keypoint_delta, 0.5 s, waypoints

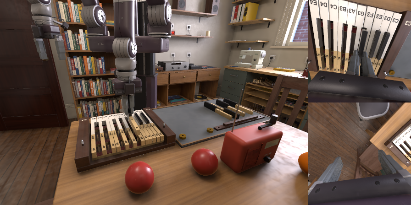R -448 45 661, 0 100 0, 96 0 -27, 94. L -96 230 502, 0 100 0, 92 0 39, 10. Base. Camera 341, 0 36 93, 100 -1 0

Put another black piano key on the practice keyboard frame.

R500500500 L500519501492501496510501504 B500500500
